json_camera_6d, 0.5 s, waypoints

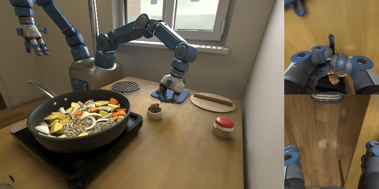R -533 -221 719, -2 91 42, 85 23 -47, 115, tips 0 -72 116, 15 70 117, -15 70 117. L 108 23 660, -32 87 37, 66 48 -57, 0, tips 0 9 108, 15 -7 112, -15 -8 111. Camera 353, 2 -91 -42
{"right": {"position": [-0.533, -0.221, 0.719], "rotation": [0.527, -0.345, 0.776, 0.849, 0.234, -0.473], "gripper": 0.115, "thumb": [0.000, -0.072, 0.116], "index": [0.015, 0.070, 0.117], "middle": [-0.015, 0.070, 0.117]}, "left": {"position": [0.108, 0.023, 0.660], "rotation": [0.678, -0.066, 0.732, 0.664, 0.483, -0.571], "gripper": 0.000, "thumb": [0.000, 0.009, 0.108], "index": [0.015, -0.007, 0.112], "middle": [-0.015, -0.008, 0.111]}}

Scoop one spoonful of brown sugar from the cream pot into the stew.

{"right": {"position": [-0.533, -0.220, 0.719], "rotation": [0.527, -0.345, 0.776, 0.849, 0.233, -0.473], "gripper": 0.115, "thumb": [0.000, -0.072, 0.116], "index": [0.015, 0.070, 0.117], "middle": [-0.015, 0.070, 0.117]}, "left": {"position": [0.108, 0.022, 0.660], "rotation": [0.674, -0.052, 0.737, 0.664, 0.480, -0.573], "gripper": 0.000, "thumb": [0.000, 0.007, 0.106], "index": [0.015, -0.006, 0.109], "middle": [-0.015, -0.005, 0.109]}}
